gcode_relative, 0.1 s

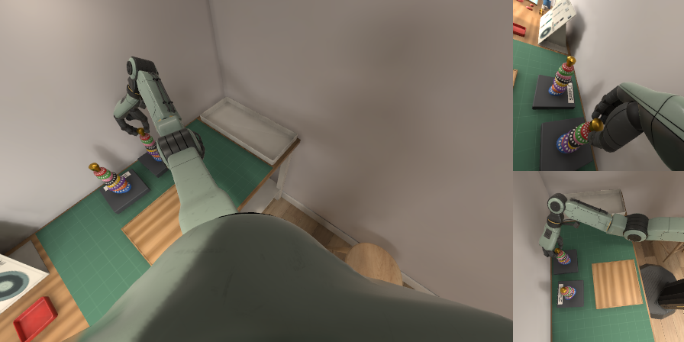R 722 406 217, 0 0 -100, -4 100 0, 25, tips 20 33 149, 31 78 150, 8 77 150, -13 49 80. Base. Camera 99 -9 780, 53 -7 -84, -13 -99 0

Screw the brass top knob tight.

G91 G1 X0.3 Y0.7 Z0.1 A0.0 B-0.1 C-4.7 S23.1
M100 (index) 0.1 4.6 0.1
